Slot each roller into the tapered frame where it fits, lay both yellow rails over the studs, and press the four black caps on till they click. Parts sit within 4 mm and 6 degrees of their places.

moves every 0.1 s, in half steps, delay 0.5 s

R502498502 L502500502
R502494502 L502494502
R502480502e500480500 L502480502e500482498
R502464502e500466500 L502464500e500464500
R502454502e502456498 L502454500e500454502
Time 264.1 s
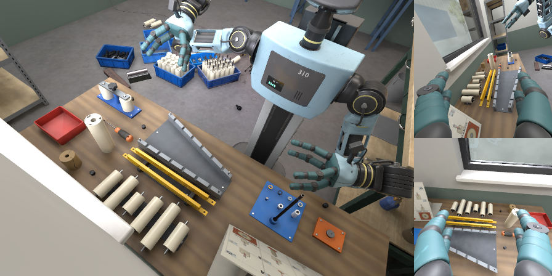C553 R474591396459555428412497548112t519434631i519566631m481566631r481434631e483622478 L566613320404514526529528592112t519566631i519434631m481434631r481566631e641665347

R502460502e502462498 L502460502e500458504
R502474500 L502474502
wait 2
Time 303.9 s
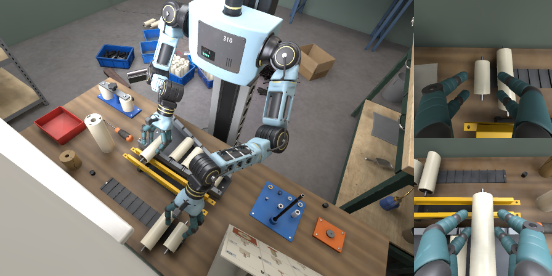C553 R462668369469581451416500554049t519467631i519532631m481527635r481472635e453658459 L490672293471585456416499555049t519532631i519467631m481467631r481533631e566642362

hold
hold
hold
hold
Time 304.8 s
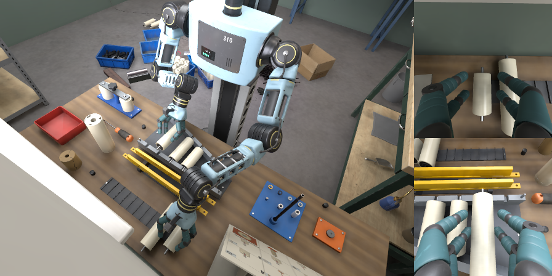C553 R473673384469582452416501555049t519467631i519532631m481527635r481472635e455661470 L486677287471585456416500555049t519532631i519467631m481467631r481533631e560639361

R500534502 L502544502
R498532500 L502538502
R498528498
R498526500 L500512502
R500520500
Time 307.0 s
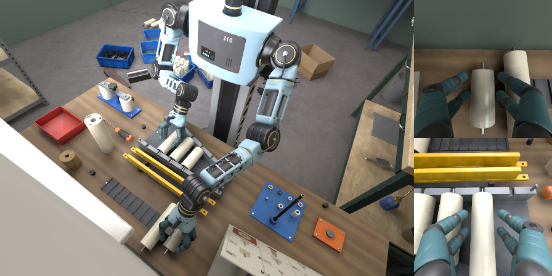C553 R473683384468581451416500555049t519467631i519532631m481533634r481466634e455661475 L486687287471585456416500555049t519532631i519467631m481467631r481533631e560641363

Rm500501498r500498498
hold
Lm500509500r500492500
Lm500508502r500493502
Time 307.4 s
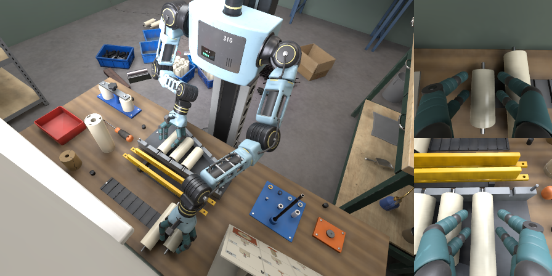C553 R473683384468581451416500555049t519467631i519532631m481531633r481469633e455661475 L487687287471585456416500555049t519532631i519467631m481467631r481533631e560641363

Lm500508502r500493502
Lm500507502r500493502
Lm500508502r500493502
R500500500 Lm500509501
Lm500510500r500491501
Lr500491500
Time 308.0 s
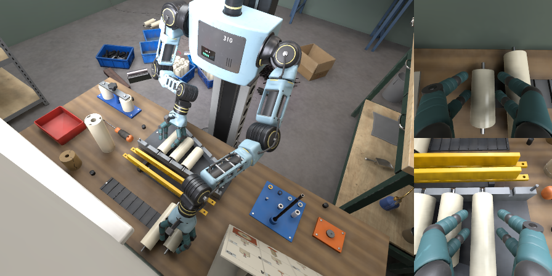C553 R473683384468581451416500555049t519467631i519532631m481532632r481468631e455661475 L487687287471585456416500555049t519532631i519467631m481472632r481529631e560641363

hold
hold
R500492502 L500494502
R500480502 L500486500
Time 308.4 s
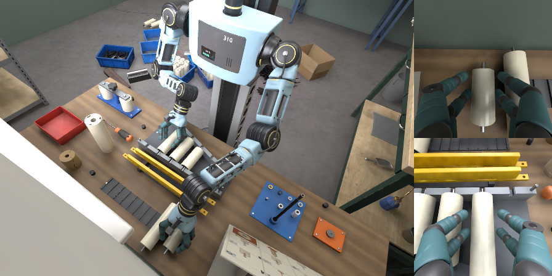C553 R473683384468581451416500555049t519467631i519532631m481532631r481467631e455661475 L487686287471585456416500555049t519532631i519467631m481473635r481529635e560641363

R500460502e494498483 L500468500
R498442500500494500500 L500448502
R485430496500474500500 L503430512
R469426490500450500500 L509420527
R452438484500428500500 L521426558
R441450479500414500500e400450522 L531440589e556528515
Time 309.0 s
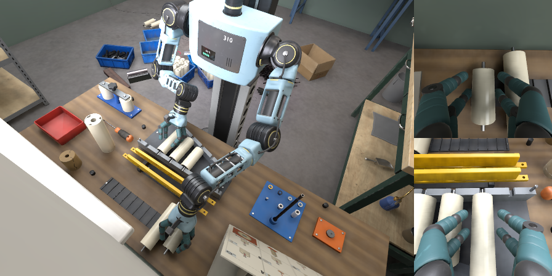C553 R473682384468581451416500555049t519467631i519532631m481532631r481467631e455661475 L487686287471585456416500555049t519532631i519467631m481473636r481529636e560641363

R439464477500408500500e396442525 L540460616e570538528
R437470475500404500500 L546474629e573540536
R437474475500404500500 L546484635e569538542
R434476474498404498500 L549490637
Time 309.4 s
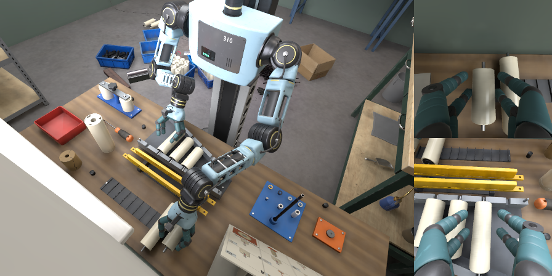C553 R471673383474582448411500545049t519467631i519532631m481532631r481467631e451660472 L487677288471585456416500555049t519532631i519467631m481473636r481529636e561641362

R432478472498406498500 L547494639502502498500
R430482470498406498500 L547498639
R427486466498408498500 L549502637
R430492468498414498500 L548508635e559520551
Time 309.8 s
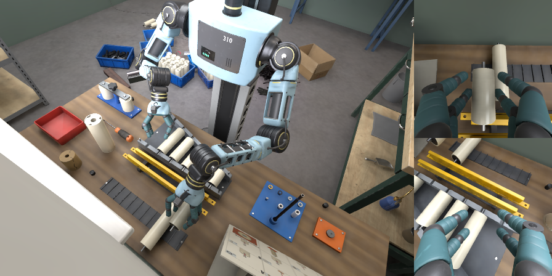C553 R462667379501582443400500498049t519467631i519532631m481532631r481467631e436652476 L492669304470584455416500555049t519532631i519467631m481473636r481529636e571646366

R447502474498432498500 L546516629e558514549
R468508484498454498500 L540522618e554510548
R485510494498474500500 L531526587e541508537
R494506499 L521524554
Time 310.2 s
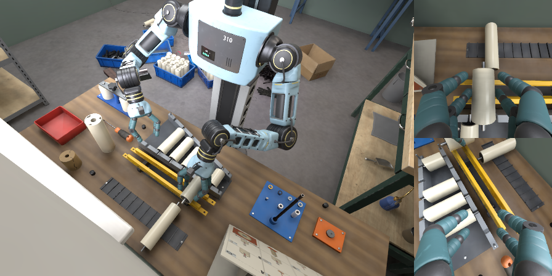C553 R452664375529583452414500449049t519467631i519532631m481532631r481467631e425642474 L500667325470584455417500555049t519532631i519467631m481473636r481529636e582652373

L511518527
hold
L500504504
hold
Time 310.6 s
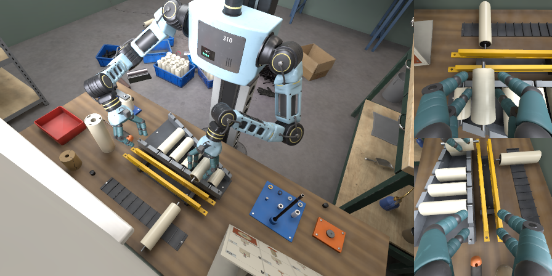C553 R443664371547582466441500419049t519467631i519532631m481532631r481467631e423637463 L507669345471584455417500556049t519532631i519467631m481473636r481529636e592654382

hold
hold
hold
hold
